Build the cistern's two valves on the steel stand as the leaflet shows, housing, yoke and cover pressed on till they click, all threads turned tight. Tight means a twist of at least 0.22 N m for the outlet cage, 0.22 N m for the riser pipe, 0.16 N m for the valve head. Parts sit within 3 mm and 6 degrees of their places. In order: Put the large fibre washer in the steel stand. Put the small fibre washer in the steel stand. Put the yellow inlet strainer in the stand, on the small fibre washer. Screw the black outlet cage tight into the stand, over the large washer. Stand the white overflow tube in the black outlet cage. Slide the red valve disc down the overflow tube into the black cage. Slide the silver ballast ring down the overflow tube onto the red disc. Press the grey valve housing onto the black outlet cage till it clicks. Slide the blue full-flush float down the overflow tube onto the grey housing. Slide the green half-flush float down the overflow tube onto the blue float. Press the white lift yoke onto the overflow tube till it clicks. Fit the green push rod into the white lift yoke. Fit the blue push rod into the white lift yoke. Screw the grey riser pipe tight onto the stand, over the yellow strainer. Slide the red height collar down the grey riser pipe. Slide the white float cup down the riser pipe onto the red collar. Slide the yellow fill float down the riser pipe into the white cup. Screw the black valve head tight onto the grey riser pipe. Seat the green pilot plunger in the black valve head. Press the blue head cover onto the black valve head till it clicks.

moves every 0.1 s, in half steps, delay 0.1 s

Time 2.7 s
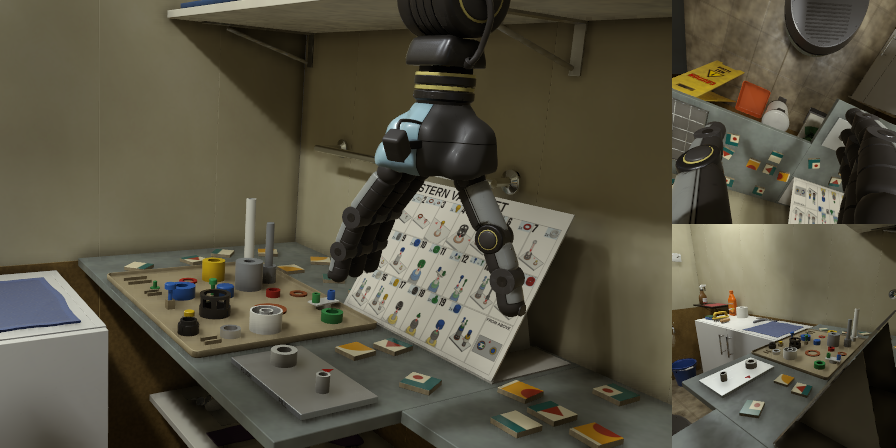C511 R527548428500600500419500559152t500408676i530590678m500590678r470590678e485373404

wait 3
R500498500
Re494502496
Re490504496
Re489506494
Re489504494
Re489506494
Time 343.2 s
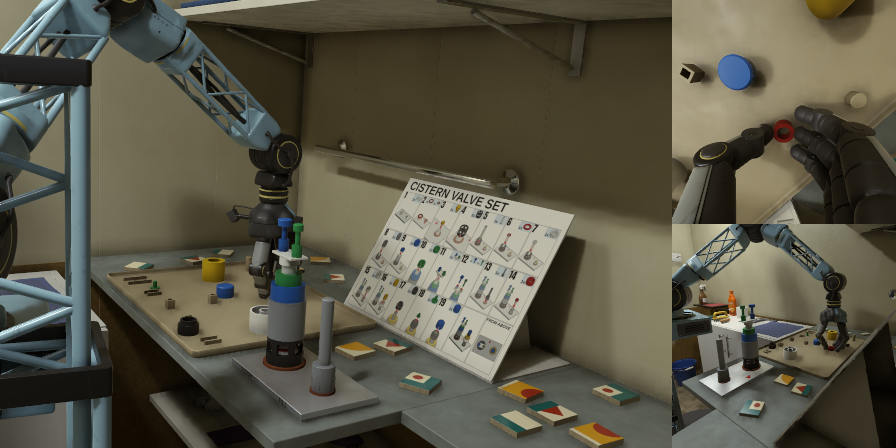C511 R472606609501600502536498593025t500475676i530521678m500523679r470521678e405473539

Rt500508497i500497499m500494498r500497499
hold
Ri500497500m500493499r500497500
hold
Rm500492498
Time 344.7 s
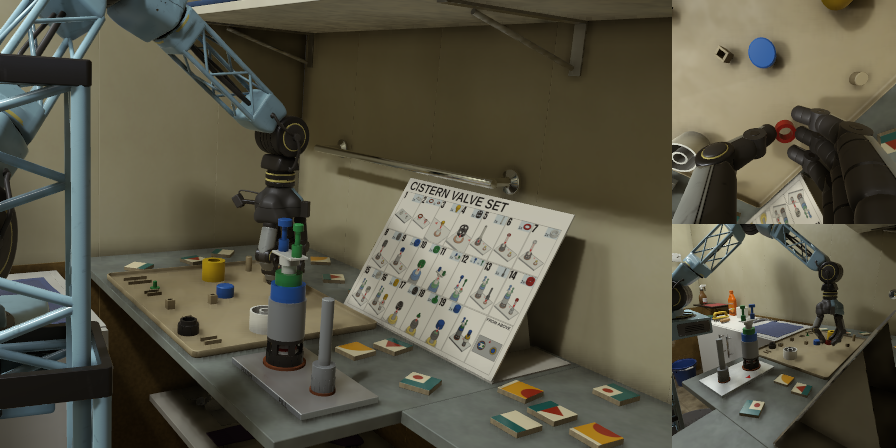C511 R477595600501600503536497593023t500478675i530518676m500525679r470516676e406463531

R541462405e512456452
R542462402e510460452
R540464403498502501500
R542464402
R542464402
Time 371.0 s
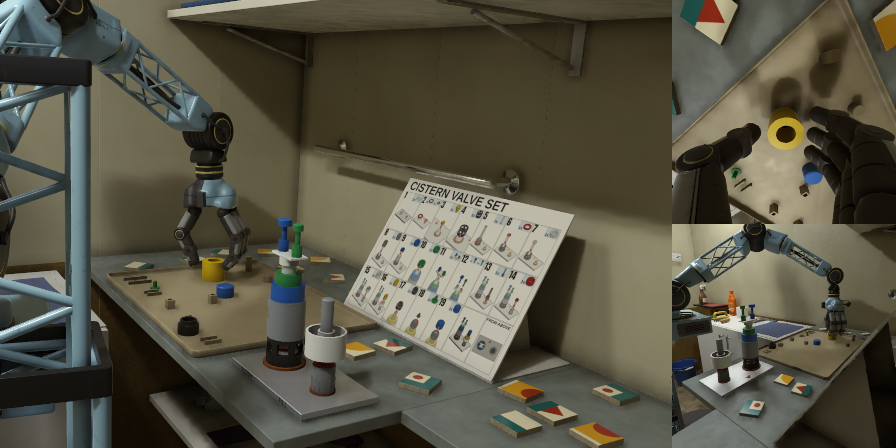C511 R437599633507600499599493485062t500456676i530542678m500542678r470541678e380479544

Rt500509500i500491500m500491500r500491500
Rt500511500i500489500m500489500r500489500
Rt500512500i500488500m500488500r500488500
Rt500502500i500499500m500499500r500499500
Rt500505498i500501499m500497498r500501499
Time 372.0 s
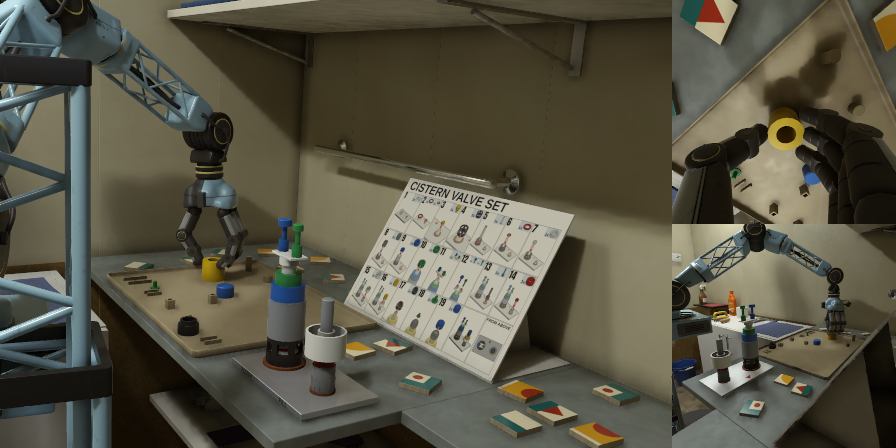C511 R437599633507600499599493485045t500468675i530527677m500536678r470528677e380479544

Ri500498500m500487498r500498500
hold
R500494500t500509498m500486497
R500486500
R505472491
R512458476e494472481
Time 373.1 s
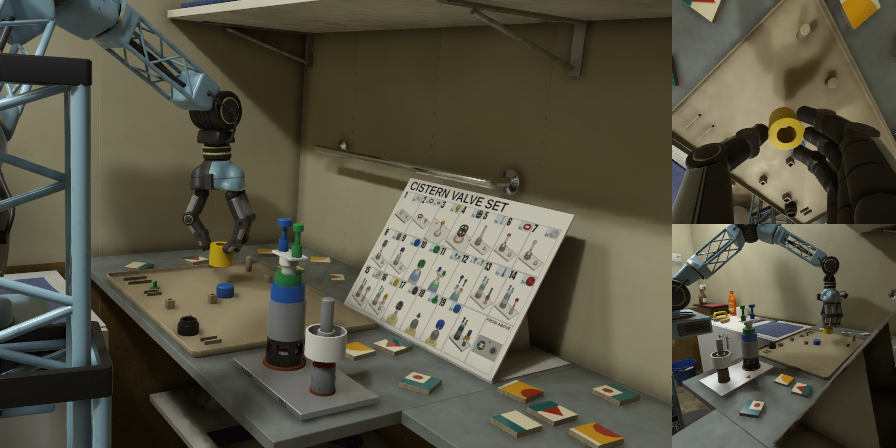C511 R444586620507600500599493485045t500468675i530525677m500536679r470525677e381467534

R548456406
R548456406
R548458406
R547458409
R548458408
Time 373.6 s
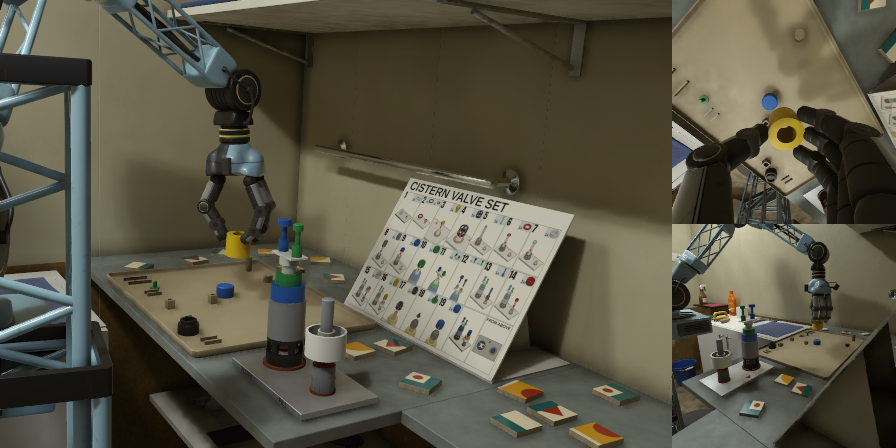C511 R456575597507600500599493485045t500468675i530525677m500536679r470525677e385452519

R548458408
R548458406
R548458406
R546460407
R548460406
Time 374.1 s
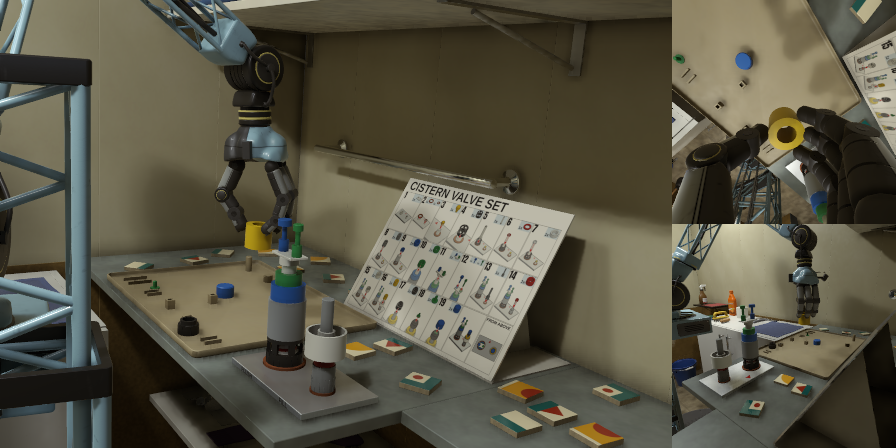C511 R468565573507600500599493485045t500468675i530525677m500536679r470525677e391441503

R548460406
R550460408
R548462408
R548462406
R548462406
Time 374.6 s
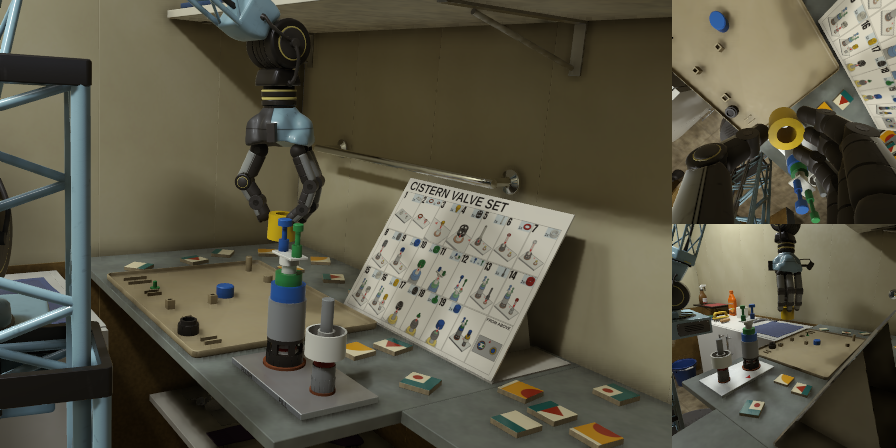C511 R481555550507600500599493485045t500468675i530525677m500536679r470525677e396433486

R548462406
R548466406
R546470403497502499500i500499500m500485497r500499500
R544476402
R540486399
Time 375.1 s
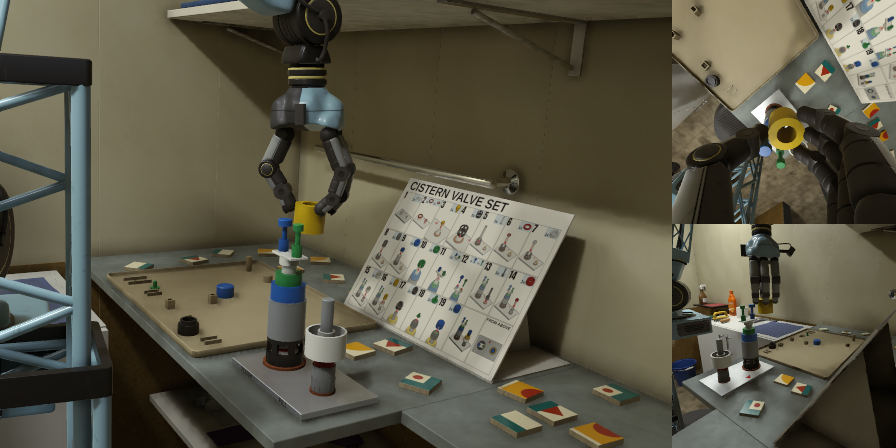C511 R493546526507600500599493485045t500468675i530525677m500536679r470525677e400428471

R532500396
R522518396498502501500
R512536400498504501500
R504548410
R497552421499504498500
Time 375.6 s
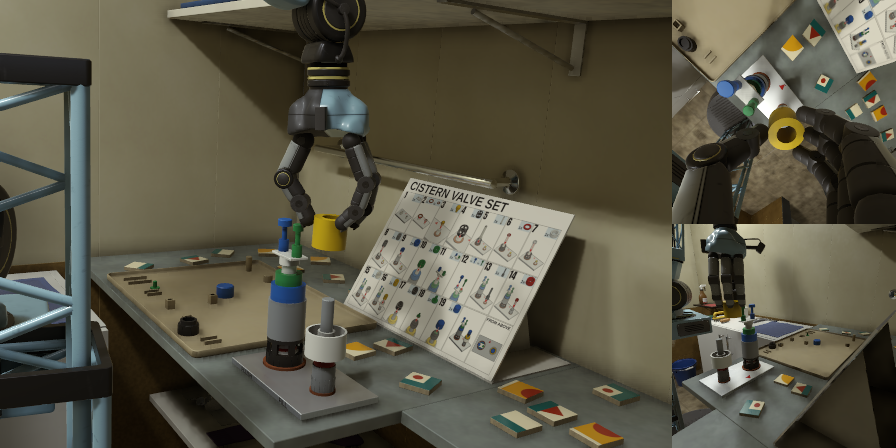C511 R501548500507600499598493483045t500468675i530524677m500536679r470524677e402426459

R495548435
R494540448
R496530465498502501500
R498518479
R500510489
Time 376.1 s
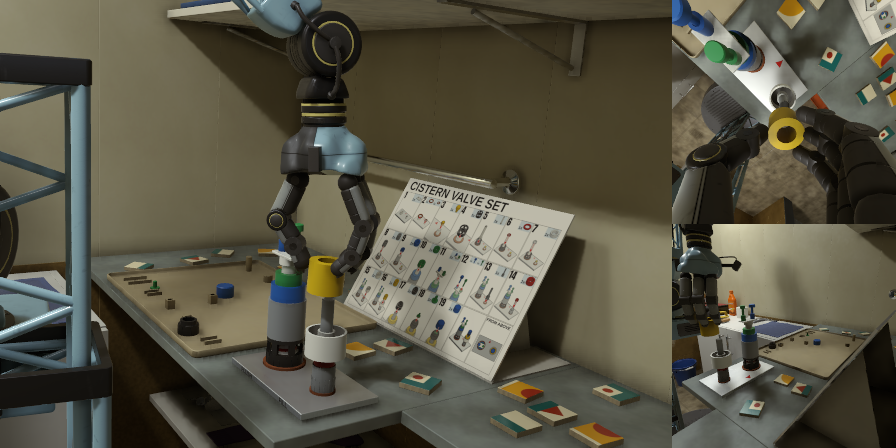C511 R500559484507600499598493481045t500468675i530524677m500536679r470524677e404426457

R500506496
hold
R499500498
hold
hold
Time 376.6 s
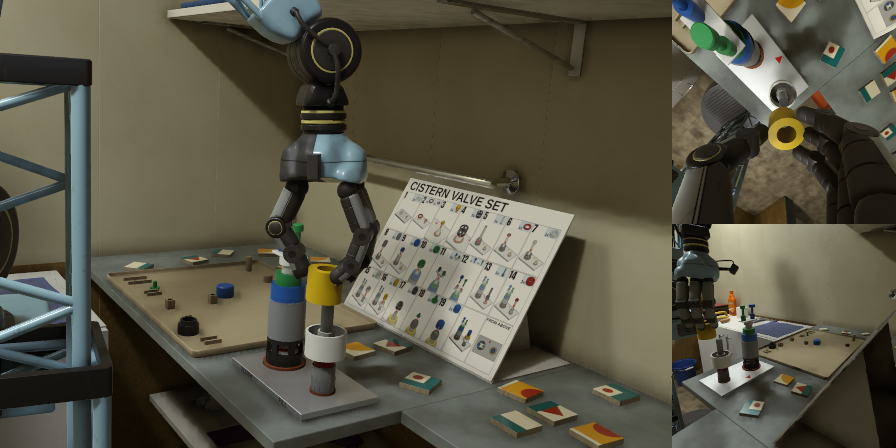C511 R500561483507600498598493481045t500468675i530524677m500536679r470524677e404426458

hold
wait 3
R500500506
R502502514499500498500
R504502526498500496500t500509499m500484496
R506502534500500496500
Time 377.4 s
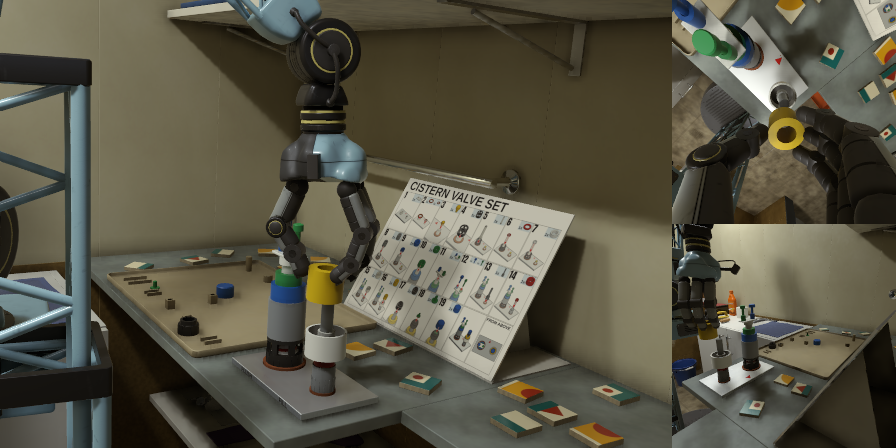C511 R500561484507600498598492481045t500468675i530524677m500536679r470524677e404426458

R506504534500500496500
R504508526e498506531
R502520514499500498500
R500532506
R500542500
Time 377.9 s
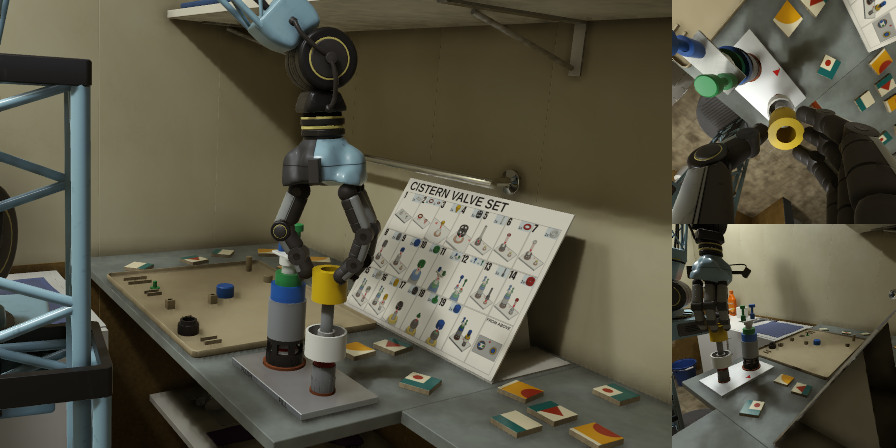C511 R502563491510599498598490481045t500468676i530524677m500536678r470524677e404427466

R501544497
R499538498
R499530498
R500520500
R500512500
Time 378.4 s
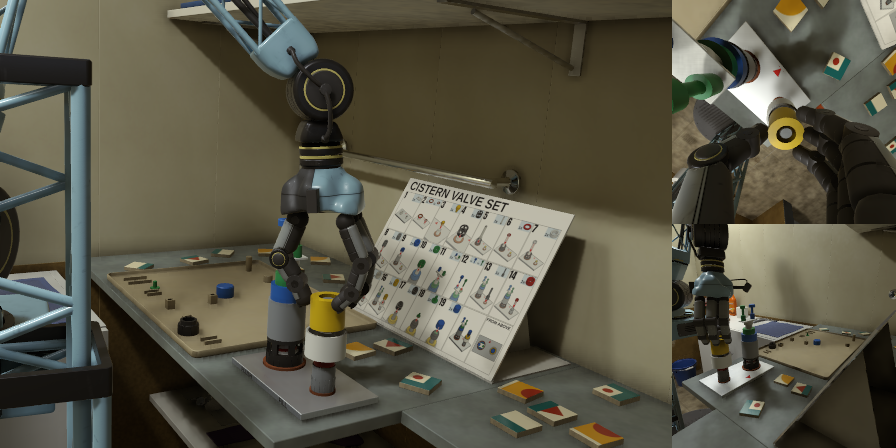C511 R501573490510599497598490481045t500468676i530524677m500536678r470524677e407430475

R498506501
R498506501
R500506500
R500508500
hold
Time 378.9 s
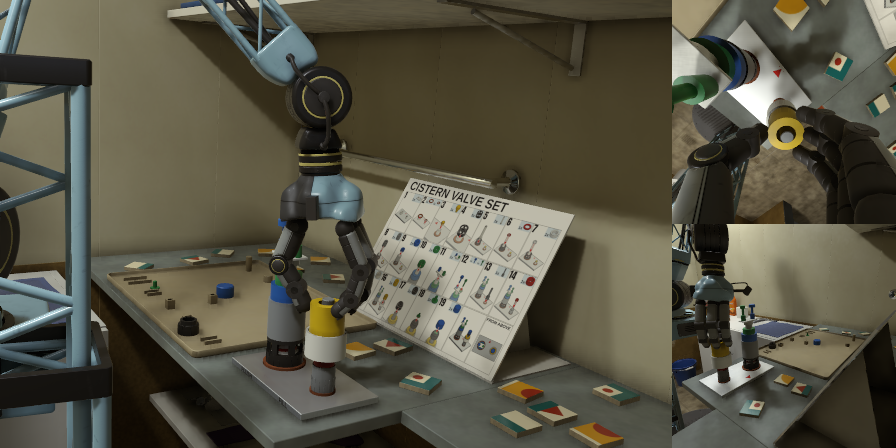C511 R502575491510599498598490481045t500468676i530524677m500535678r470524677e408431477

hold
hold
R500506500
R500514500
R500522500
R500526500
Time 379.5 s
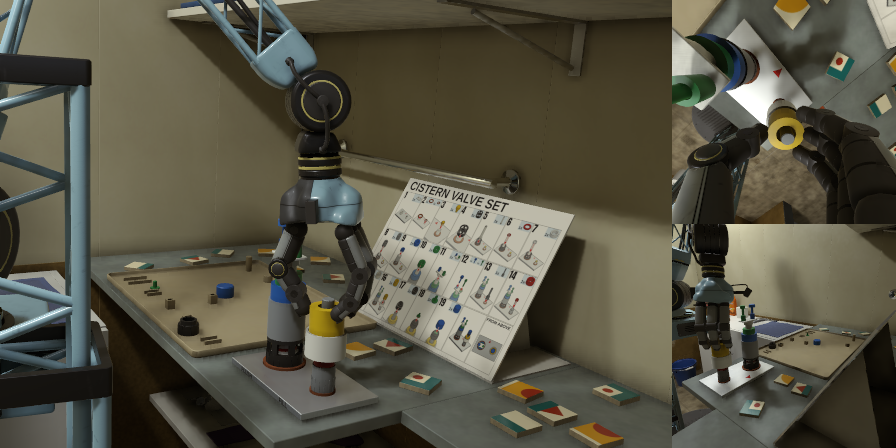C511 R501577491510599498598490481045t500468676i530524677m500535678r470524677e409431478

R500522500
R500516500
hold
hold
hold
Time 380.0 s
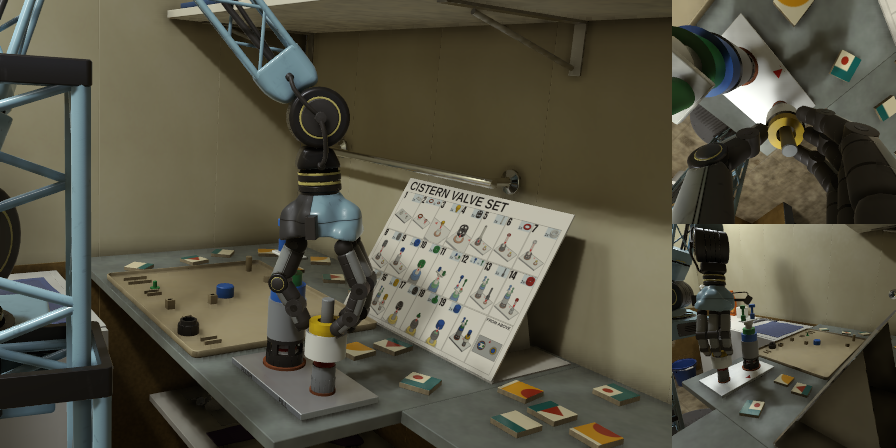C511 R502581491510599497598490481045t500468676i530524677m500535678r470524677e412433482

Rt500505499m500492499
R500500500t500501500m500499500
Rt500499500i500501500m500501500r500501500
hold
Rt500499500i500502500m500500499r500502500
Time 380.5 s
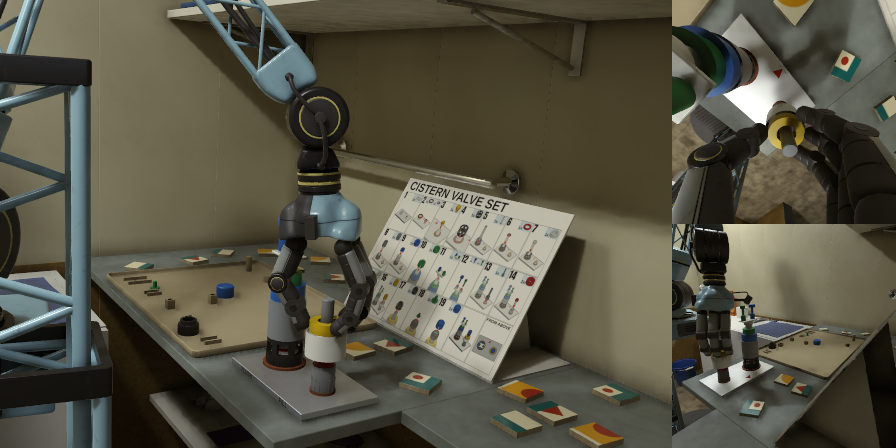C511 R502581491510599498598490481047t500467677i530524677m500537679r470524677e412433482

Rt500498500i500502500m500501500r500502500
Rt500494499i500506500m500505499r500506500
Rt500490499i500512501m500508500r500512501
Rt500493500i500512501m500506500r500512501
Rt500496500m500502500
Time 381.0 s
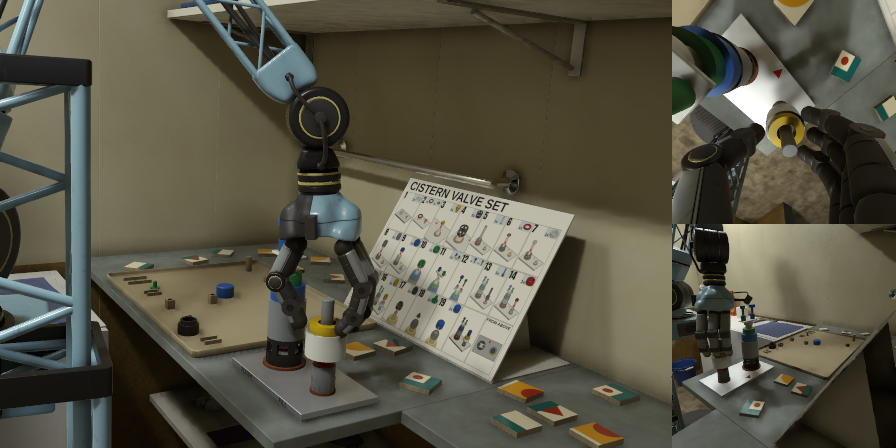C511 R502581491510599498598490481060t500460676i530533677m500543678r470533677e412433482

Rm500499500
Rm500498500
Rm500497500
Rm500497500
Rm500497500
hold
Ri500501501
R500498500
R500490500
R500480500t500502500i500498500m500498500r500499501
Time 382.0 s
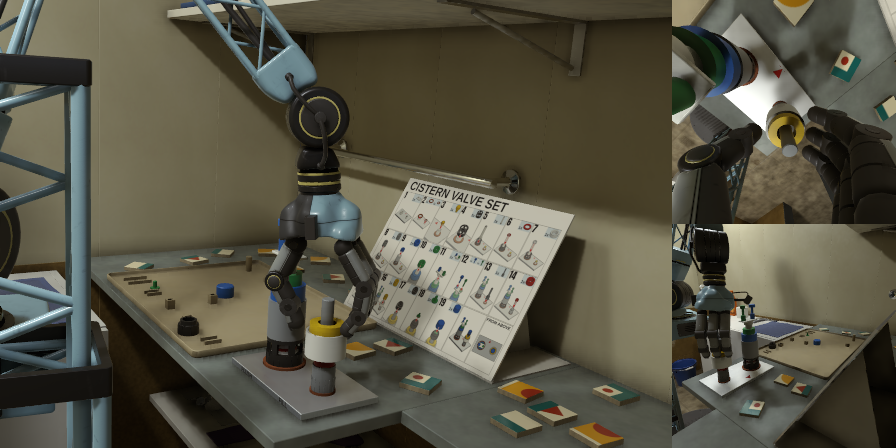C511 R502581491510599498598490481059t500458676i530539678m500540678r470538678e412433481

R497462499t500505500i500495500m500495500r500496501
R494448500500502500500t500504499i500498499m500498499r500499500
R476440504498506501500t500501500i500498500m500499500r500499500e466476428
R456446508496512502500t500501500m500499500r500499500e468474403
R429462512494518502500t500505500i500497500m500497500r500496500e472476390
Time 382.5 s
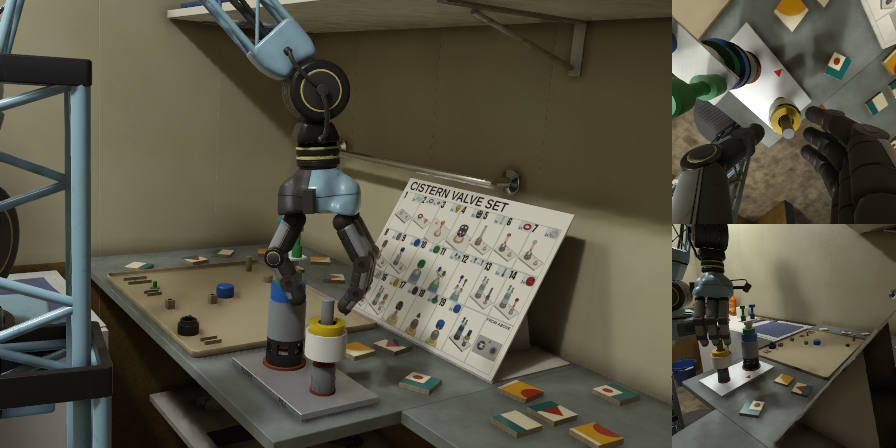C511 R501573491510599498597489480052t500461676i530536678m500537678r470536678e406429472

R411480515494520502500t500501500i500498500m500499500r500498500
R401502522494520502500t500502500m500499500
R399518527497520503500t500499500m500499500
R404528536497518503500t500499500
R409532547497516503500t500499500
